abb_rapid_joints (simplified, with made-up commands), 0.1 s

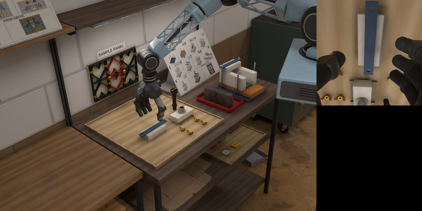R joints 38 84 54 91 -82 55 69, 755 -17 126, -1 0 -100, 94 -34 -1, 75, tips 0 -51 176, 30 48 178, 0 48 178, -30 48 178. Torso joints 856. Base. Camera 59 1307 1052, 38 -77 -51, -91 -42 -5
MoveAbsJ [37.5,83.6,54.5,91.1,-82.5,55.0,68.8], v10, fine, tool0;
g_MoveTo 75.1;
Set_thumb [0.0,-50.6,175.8];
Set_index [30.3,47.8,178.0];
Set_middle [0.0,47.8,178.2];
Set_ring [-30.3,47.8,178.1];
Set_torso [855.5];
Set_base [0.0,0.0,0.0];

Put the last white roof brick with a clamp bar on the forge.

MoveAbsJ [35.9,86.2,53.3,88.8,-84.2,53.6,69.2], v300, fine, tool0;
g_MoveTo 75.8;
Set_thumb [0.0,-51.2,176.1];
Set_middle [0.0,47.3,178.2];
Set_ring [-30.3,47.3,178.1];
Set_torso [852.6];
